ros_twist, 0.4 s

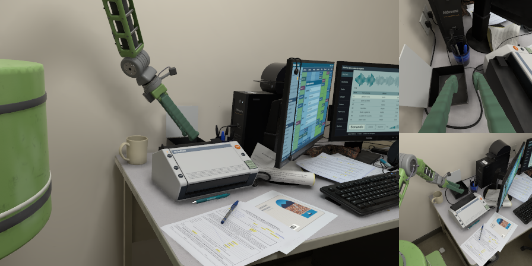R 521 -642 131, 0 -64 -77, -100 0 0, 45. Camera -549 -178 419, 88 -42 -24, -41 -91 6

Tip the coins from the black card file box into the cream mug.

twist: {linear: {x: 0.003, y: -0.005, z: -0.018}, angular: {x: 0.00, y: 0.00, z: 0.00}}
gripper: {position: 0.032}
